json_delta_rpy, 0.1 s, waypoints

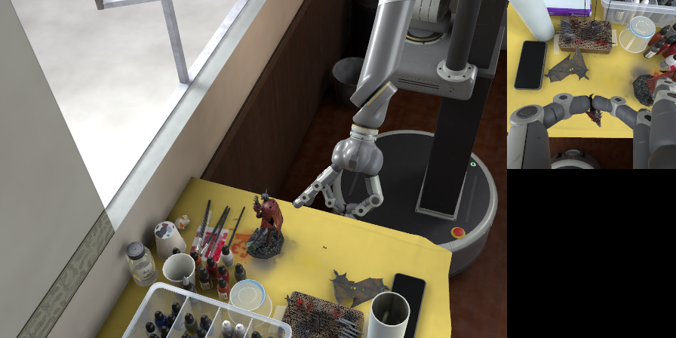R 95 659 142, 4 62 -79, 100 -1 4, 2, tips 0 -14 156, 30 105 172, 0 11 162, -30 94 176. Camera -105 1470 1253, 30 -59 -75, -92 -37 -8

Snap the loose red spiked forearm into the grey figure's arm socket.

{"arm": {"position": {"x": 25.8, "y": -14.4, "z": 34.3}, "rotation": {"roll": 14.9, "pitch": 2.5, "yaw": -7.7}, "grip": 0.00, "thumb": {"thumb_x": 0.0, "thumb_y": 3.0, "thumb_z": 0.6}, "index": {"index_x": 0.0, "index_y": 3.1, "index_z": -2.4}, "middle": {"middle_x": 0.0, "middle_y": -19.0, "middle_z": -16.0}, "ring": {"ring_x": 0.0, "ring_y": 0.6, "ring_z": 0.0}}}
